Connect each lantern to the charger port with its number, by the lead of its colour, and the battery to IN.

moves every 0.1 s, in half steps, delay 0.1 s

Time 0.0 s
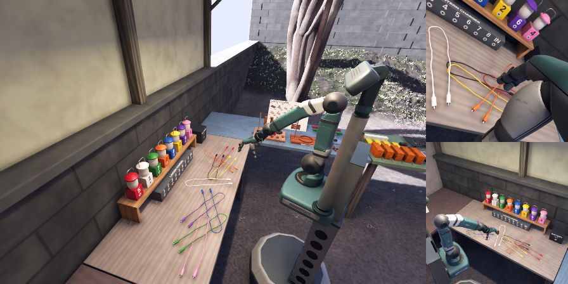C530 R557682526499600499423500564096t515488623i521606624m504606625e635574468

hold
Rm500498500
Ri498500500m500481499
Ri496500500m500456485
Ri495500500m501444462
Ri496500500m502456456
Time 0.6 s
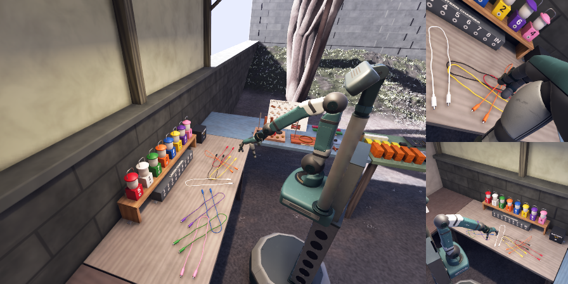C530 R557682526499600499423500564082t515488623i518606624m504564611e635574468

Rm502480467
Rm501495485
Rm501498493
Rm500500495
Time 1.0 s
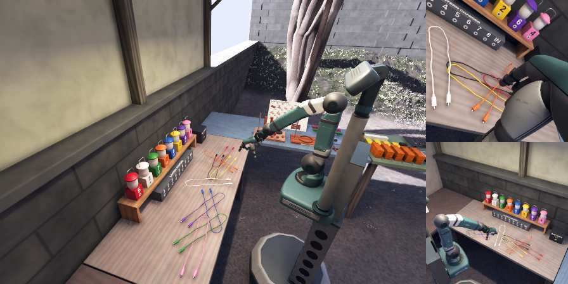C530 R557682526499600499423500564072t515488623i516605624m506544578e635574468

R500494500
R500480500e500482500
R500464500e499464502
R500454500e500454500
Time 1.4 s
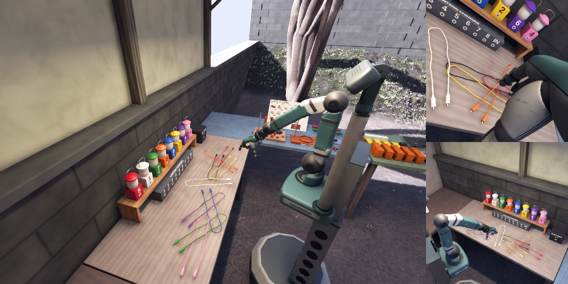C530 R557677526499600499423500564072t515488623i516605624m506544574e636571467

R500450500e504456498
R500452500e504458498
R500462500e499460502
R500476500e493464507
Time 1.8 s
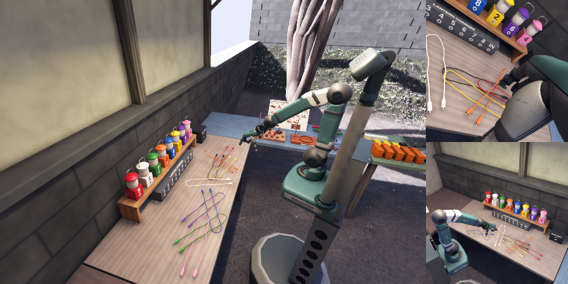C530 R557667526499600499423500564072t515488623i516605624m506544574e636562467

R500492500
hold
hold
hold
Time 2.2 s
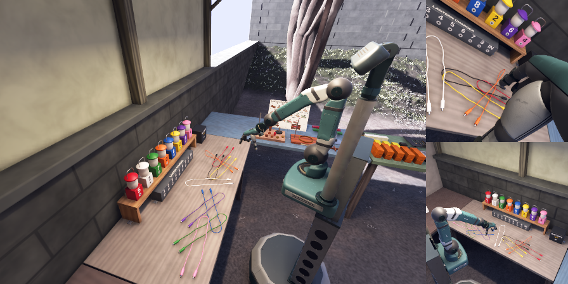C530 R557667526500600499423500564072t515488623i516605624m506544574e635559468

hold
R506506499499496494500t500511501i500484500
R515516496501488486500i500483499
R531532491500478476500t500513501i500485496
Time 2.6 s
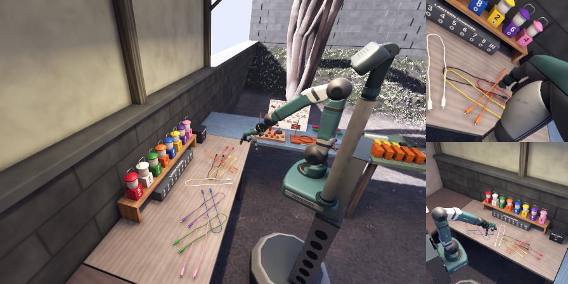C530 R558668526504600499421504561057t515496624i516592625m506544574e635559468

R545546486500468466500t500510497i500486483
R555556483498458459500t500511491i500488485
R560564482493452455500t501513483i501490488
R564566480490448456500t500510485i501491496
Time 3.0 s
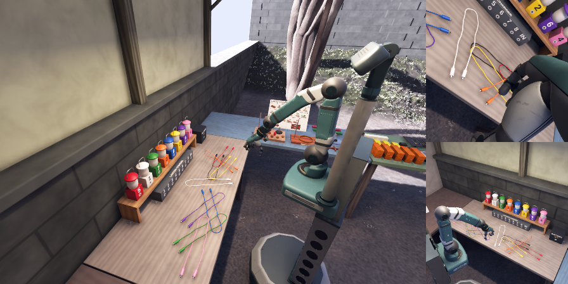C530 R570679522532595503411529535035t516510617i516576609m506544574e629559473

R565566478486446458500t501511490i502490499
R566568477484444461500t501511496i501495500
R564568477479444465500t501510498i500495500
R558560478478448469500t500505499i500498499
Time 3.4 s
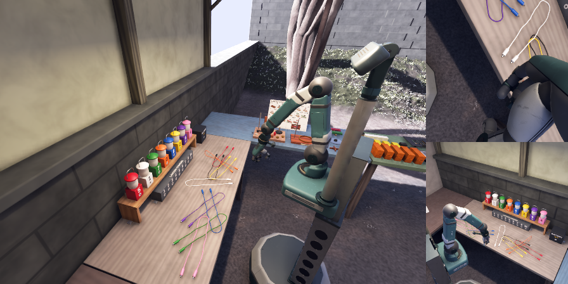C530 R585694518555583511417556494018t517523607i517568608m506544574e618562483

R549552481479456478500t500507497i502489495m500500498
R535538486485468484500t500501500i500498500m500499500
R521522491490482490500t501501500
R509510494495492496500t500501501i499503502m500500501
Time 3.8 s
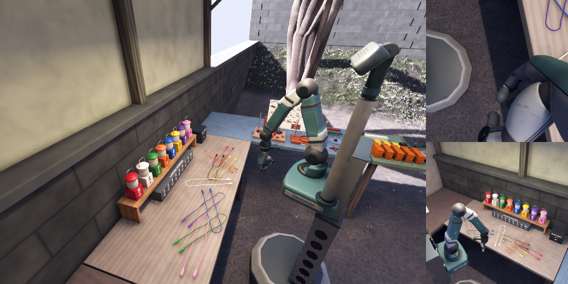C530 R593702515562577516430563467011t517527606i518563607m506543574e610566491

R504502498498498499500t501508498i502492497m500500498
Rt500501501i500501501m500501500
hold
B500500501
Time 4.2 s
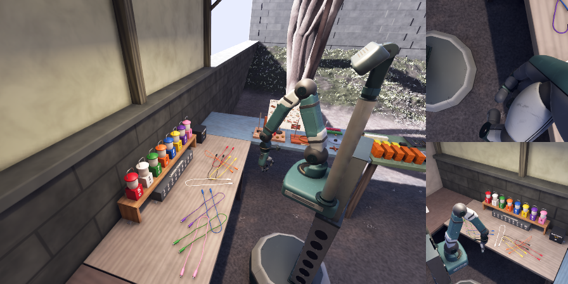C530 R594702514562576516431564466008t517530606i518563607m506544574e610566491

Ri499502500m500500501 B500500510
B500500527
R498500499 B500500545
B500500558
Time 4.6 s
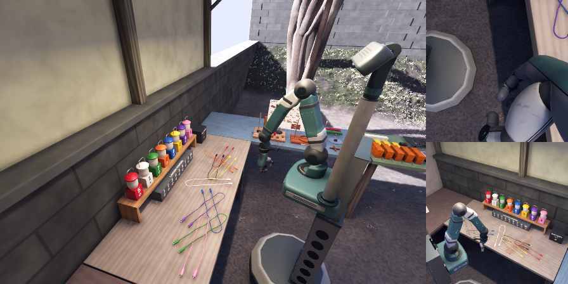C530 R590702511561576520433564462011t517529607i518565608m506544574e608566489

R498500499500498500500 B500500563
B500500561
B500500552
B500500538
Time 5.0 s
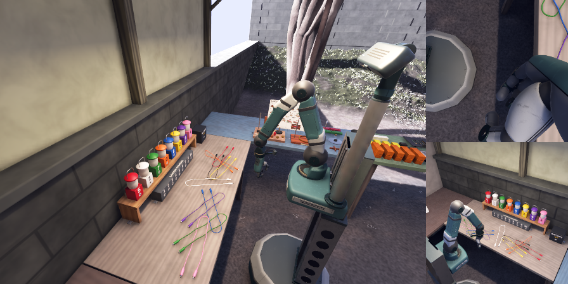C530 R582702500556576531441564450011t517528607i518565608m506544574e603566482

B500500519
B503500509
R500500503500502500500 B512500514
B522501528
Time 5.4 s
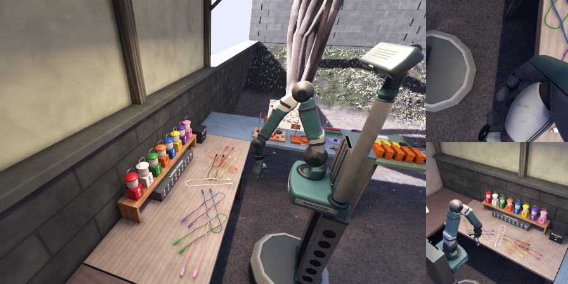C530 R579702497555577534444564447011t517528607i518565608m506544574e600566480

B533501542
R497500498 B541502553
B548503563
B553503570
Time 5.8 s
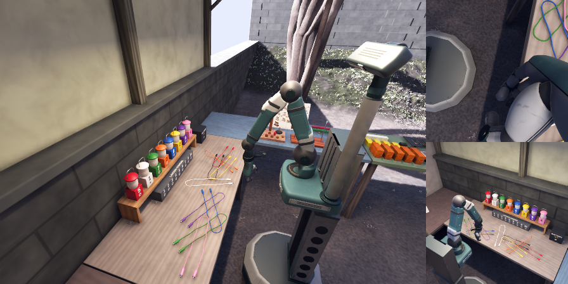C530 R557702492549577542452564439011t517528607i518565608m506544574e582566478

R498500499500498500500 B557504573
B559504576
B558504575
B554504570
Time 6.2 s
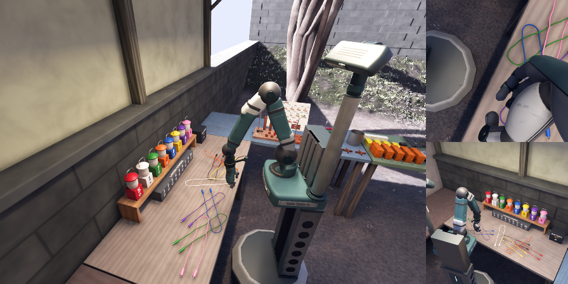C530 R528702479538576552468564430011t517528607i518565608m506544574e556566471

R503500500 B549503564
B543503554
R502500501 B535502544
B525501532
